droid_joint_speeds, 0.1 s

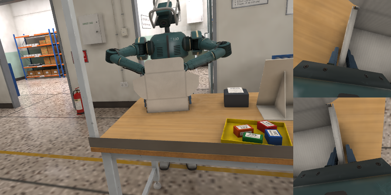R joints 88 32 -110 97 -116 64 -109, 527 -132 20, 36 -3 -93, 6 -100 5, 24. L joints 82 26 -101 95 -120 75 -103, 522 100 20, 35 8 -93, 3 -100 -8, 24. Torso joints 348. Base. Camera 1680 50 414, -95 -15 -28, -13 99 -11

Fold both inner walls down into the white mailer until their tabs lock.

[0.00, 0.00, 0.01, 0.03, -0.08, -0.01, 0.09, 0.78, 0.01, 0.00, 0.00, -0.02, 0.01, -0.01, -0.02, 0.79, 0.004, 0.000, 0.000, 0.00]
